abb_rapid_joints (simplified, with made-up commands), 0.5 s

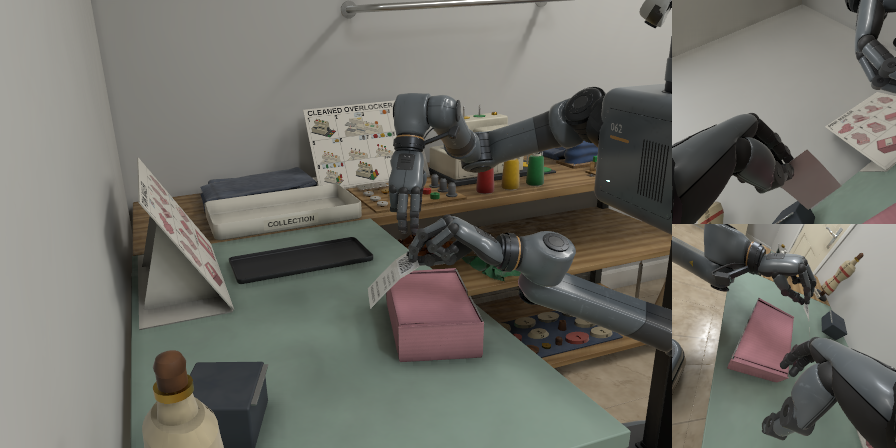R joints 42 53 -24 119 77 -92 -4, 527 -147 170, -7 -17 -98, 48 86 -18, 70, tips 16 3 124, 28 90 124, 6 90 125, -13 40 66. L joints 0 15 -27 114 -60 -21 69, 593 79 179, 87 -17 -45, -44 9 -89, 0, tips 17 -40 122, 24 -52 125, 6 -52 124, -13 -42 57. Torso joints 547. Base. Camera 887 987 581, -16 -93 -33, -98 19 -5
T_ROB_R: MoveAbsJ [41.8,52.5,-24.0,118.5,77.2,-91.6,-4.0], v10, fine, tool0;
T_ROB_R: g_MoveTo 70.4;
T_ROB_R: Set_thumb [16.5,3.2,123.5];
T_ROB_R: Set_index [27.6,90.4,124.4];
T_ROB_R: Set_middle [5.6,89.6,124.8];
T_ROB_R: Set_ring [-13.1,40.3,66.4];
T_ROB_L: MoveAbsJ [0.1,14.6,-26.7,113.8,-60.0,-20.7,68.7], v10, fine, tool0;
T_ROB_L: g_MoveTo 0.0;
T_ROB_L: Set_thumb [17.0,-39.7,122.5];
T_ROB_L: Set_index [24.0,-52.4,124.5];
T_ROB_L: Set_middle [5.6,-52.2,124.2];
T_ROB_L: Set_ring [-13.5,-42.3,56.8];
Set_torso [547.3];
Set_base [0.0,0.0,0.0];

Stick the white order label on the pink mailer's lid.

T_ROB_R: MoveAbsJ [41.3,52.6,-24.2,118.7,76.9,-91.2,-4.1], v10, fine, tool0;
T_ROB_R: g_MoveTo 70.5;
T_ROB_R: Set_thumb [16.6,3.2,123.5];
T_ROB_R: Set_index [27.5,90.9,124.7];
T_ROB_R: Set_middle [5.6,89.8,124.8];
T_ROB_R: Set_ring [-13.3,40.2,66.5];
T_ROB_L: MoveAbsJ [-3.8,12.8,-40.9,118.0,-75.7,-32.4,75.0], v300, fine, tool0;
T_ROB_L: Set_thumb [18.1,-47.5,119.8];
T_ROB_L: Set_index [23.2,-46.2,122.1];
T_ROB_L: Set_middle [5.6,-47.9,122.0];
T_ROB_L: Set_ring [-13.3,-41.9,57.1];
